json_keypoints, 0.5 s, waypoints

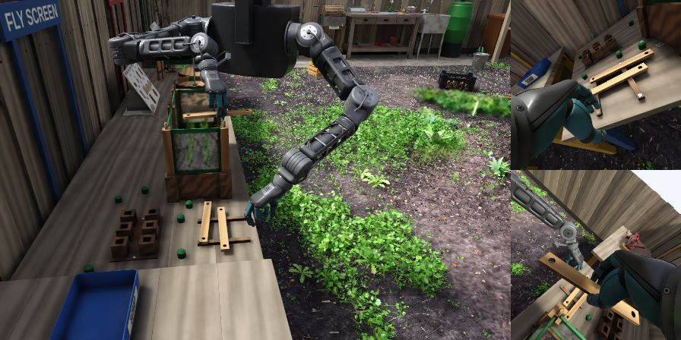R 435 49 1081, 1 0 -100, 74 67 1, 20, tips 16 28 124, 24 64 125, 6 63 125, -10 43 56. L 557 253 787, 1 0 -100, -65 76 -1, 45, tips 15 -17 125, 24 -77 125, 6 -77 125, -10 -40 66. Base. Camera 1461 571 1481, -82 -31 -47, -36 93 2
{"right": {"points": [433.2, 49.8, 1201.5, 419.8, 36.0, 1081.3, 449.5, 63.0, 1081.6], "thumb": [16.0, 28.4, 124.1], "index": [23.9, 63.7, 125.3], "middle": [6.3, 63.4, 125.0], "ring": [-10.3, 43.3, 55.9]}, "left": {"points": [555.7, 253.0, 906.9, 535.6, 277.2, 786.6, 577.9, 228.3, 787.1], "thumb": [14.7, -16.9, 124.6], "index": [24.1, -76.6, 125.3], "middle": [6.1, -76.7, 125.3], "ring": [-9.7, -40.3, 65.8]}, "base": [0.0, 0.0, 0.000]}

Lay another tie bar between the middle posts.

{"right": {"points": [432.6, 50.1, 1201.2, 424.5, 41.1, 1081.2, 443.3, 58.1, 1081.3], "thumb": [19.1, 56.1, 114.1], "index": [21.7, 49.7, 120.2], "middle": [5.3, 49.8, 119.0], "ring": [-10.3, 43.4, 55.9]}, "left": {"points": [554.3, 253.5, 906.3, 534.4, 277.7, 786.0, 576.7, 228.8, 786.5], "thumb": [14.7, -17.0, 124.6], "index": [24.1, -76.5, 125.3], "middle": [6.0, -76.7, 125.4], "ring": [-9.8, -40.6, 65.2]}, "base": [-11.5, -6.6, -0.181]}
